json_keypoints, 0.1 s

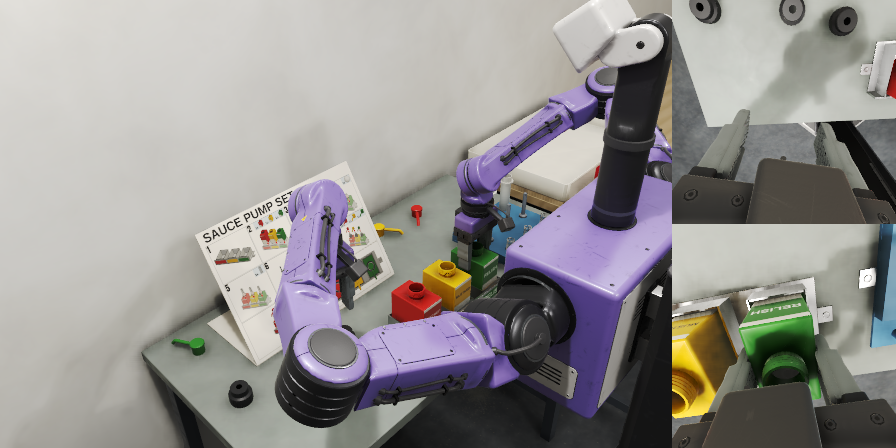R 383 -148 90, -1 0 -100, -2 -100 0, 58. L 387 290 219, 0 0 -100, -26 -97 0, 68. Base. Camera -245 817 925, 63 -56 -54, -69 -72 -7
{"right": {"points": [384.1, -147.2, 210.4, 384.0, -108.8, 90.3, 382.7, -186.6, 90.6]}, "left": {"points": [387.5, 290.7, 339.4, 376.0, 248.1, 219.5, 398.8, 332.9, 219.3]}, "base": [0.0, 0.0, 0.000]}

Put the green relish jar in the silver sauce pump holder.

{"right": {"points": [384.0, -147.4, 209.7, 383.9, -111.0, 89.5, 382.7, -184.7, 89.8]}, "left": {"points": [387.4, 290.9, 339.3, 375.8, 248.2, 219.4, 398.6, 333.1, 219.2]}}
